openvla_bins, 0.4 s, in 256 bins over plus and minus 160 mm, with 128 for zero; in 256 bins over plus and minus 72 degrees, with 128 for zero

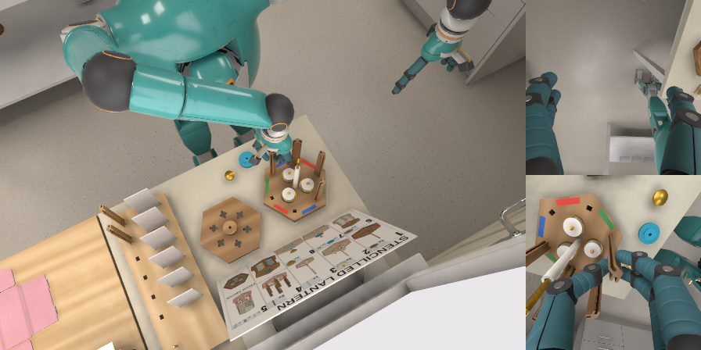R 26 -49 969, 0 32 95, -82 -54 18, 4, tips 0 -11 145, 12 11 147, -12 11 147. L 385 -239 916, 3 36 93, -88 45 -14, 126, tips 0 75 145, 12 -74 147, -12 -74 147. Base. Camera 1885, -3 -36 -93

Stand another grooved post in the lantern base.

128 128 128 128 128 128 55 128 118 128 128 136 128 128 137 128 128 128 128 128 128 128 255 128 128 128 128 128 128 128 128 128 128 128 128
